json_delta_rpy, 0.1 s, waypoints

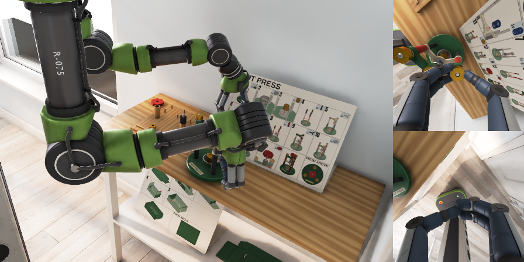R 422 -256 177, 0 0 -100, -28 -96 -1, 0, tips 0 -4 128, 12 4 130, -12 5 130. L 613 -5 199, 0 1 -100, 98 -21 0, 17, tips 0 18 145, 12 -16 146, -12 -17 146. Base. Camera -32 -770 770, 47 69 -55, 85 -52 7

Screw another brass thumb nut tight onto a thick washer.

{"right": {"position": {"x": -0.4, "y": 0.4, "z": 0.3}, "rotation": {"roll": -0.2, "pitch": 0.4, "yaw": 0.3}, "thumb": {"thumb_x": 0.0, "thumb_y": 0.4, "thumb_z": -0.1}, "index": {"index_x": 0.0, "index_y": -1.1, "index_z": -0.3}, "middle": {"middle_x": 0.0, "middle_y": -0.5, "middle_z": -0.3}}, "left": {"position": {"x": 0.1, "y": 1.2, "z": 1.9}, "rotation": {"roll": -0.5, "pitch": -0.2, "yaw": -2.6}, "grip": 0.02, "thumb": {"thumb_x": 0.0, "thumb_y": -13.7, "thumb_z": -5.3}, "index": {"index_x": 0.0, "index_y": 10.1, "index_z": -3.8}, "middle": {"middle_x": 0.0, "middle_y": 8.8, "middle_z": -3.3}}}
